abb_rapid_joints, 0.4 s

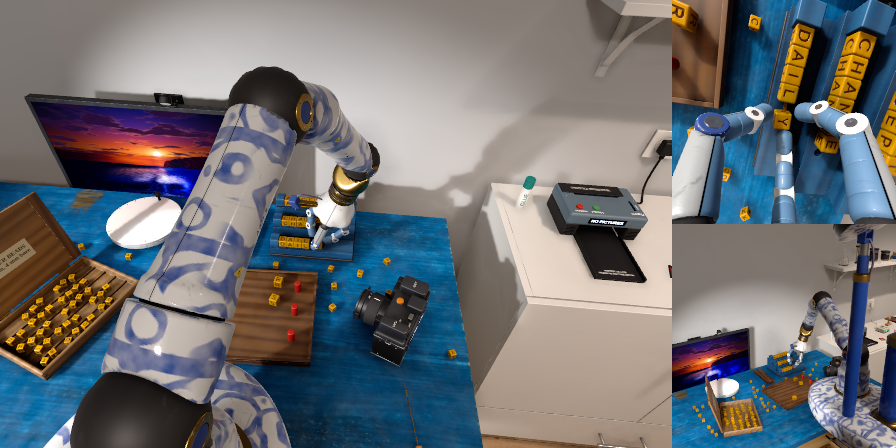R joints 11 57 -12 81 39 51 -30, 599 -99 56, 8 32 -94, 96 -26 0, 25, tips 0 -20 147, 18 10 147, -17 11 147. Torso joints 588. Base. Camera -78 -167 731, 73 3 -68, 7 -100 3
MoveAbsJ [11.4,57.0,-12.0,80.6,38.6,51.3,-29.7], vmax, fine, tool0;
g_MoveTo 25.1;
Set_thumb [0.0,-20.3,146.6];
Set_index [18.2,10.2,146.8];
Set_middle [-17.4,10.5,146.6];
Set_torso [588.1];
Set_base [0.0,0.0,0.0];

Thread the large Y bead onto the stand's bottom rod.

MoveAbsJ [10.7,56.6,-11.5,81.6,39.1,50.6,-29.2], vmax, fine, tool0;
g_MoveTo 25.3;
Set_thumb [0.0,-20.1,146.6];
Set_index [18.4,10.2,146.8];
Set_middle [-17.5,10.7,146.6];
